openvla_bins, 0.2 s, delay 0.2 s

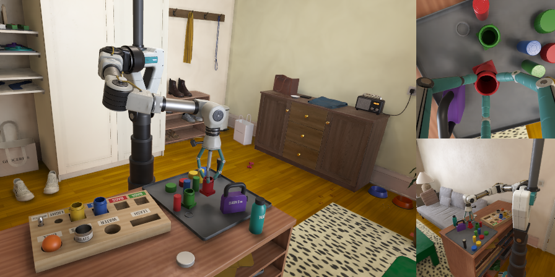R 3 171 1290, -7 93 35, 12 -34 93, 36, tips 0 -23 199, 23 14 199, -21 13 199. Base. Camera 738, 8 -93 -35

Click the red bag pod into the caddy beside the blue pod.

94 123 113 127 136 129 31 128 130 127 125 126 126 131 126 126 128 128 128
